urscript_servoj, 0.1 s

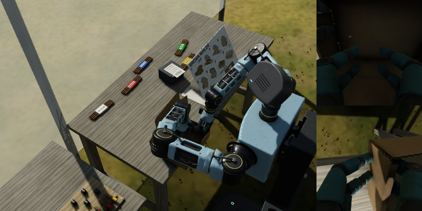R joints 83 51 -119 116 72 -47 -22, 385 -138 37, 6 26 -96, -4 97 26, 4, tips 18 0 128, 19 20 129, -19 20 129, -19 0 128. L joints 91 13 -112 91 89 -61 -11, 443 -23 95, 5 -12 -99, -1 99 -12, 31, tips 19 23 131, 19 -24 131, -19 -23 131, -19 23 131. Torso joints 728. Base. Camera -124 867 1495, 42 -52 -75, -81 -58 -6
servoj([1.4555, 0.8983, -2.0716, 2.0251, 1.2548, -0.8153, -0.3903]) # right
rq_move(246) # right
set_thumb([0.018, 0.000, 0.128]) # right
set_index([0.019, 0.020, 0.129]) # right
set_middle([-0.019, 0.020, 0.129]) # right
set_ring([-0.019, 0.000, 0.128]) # right
servoj([1.5849, 0.2299, -1.9611, 1.5932, 1.5499, -1.0598, -0.1891]) # left
rq_move(185) # left
set_thumb([0.019, 0.023, 0.131]) # left
set_index([0.019, -0.024, 0.131]) # left
set_middle([-0.019, -0.023, 0.131]) # left
set_ring([-0.019, 0.023, 0.131]) # left
set_torso([0.728])
set_base([0.000, 0.000, 0.0000])

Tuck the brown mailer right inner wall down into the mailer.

servoj([1.4524, 0.9001, -2.0727, 2.0242, 1.2521, -0.8095, -0.3915]) # right
rq_move(255) # right
set_thumb([0.018, 0.014, 0.120]) # right
set_index([0.019, 0.000, 0.120]) # right
set_middle([-0.019, -0.002, 0.120]) # right
set_ring([-0.019, 0.023, 0.110]) # right
servoj([1.5595, 0.1178, -1.9101, 1.4661, 1.5571, -1.0511, -0.1981]) # left
rq_move(187) # left
set_thumb([0.019, 0.024, 0.131]) # left
set_index([0.019, -0.023, 0.131]) # left
set_middle([-0.019, -0.024, 0.131]) # left
set_ring([-0.019, 0.023, 0.130]) # left
set_torso([0.729])
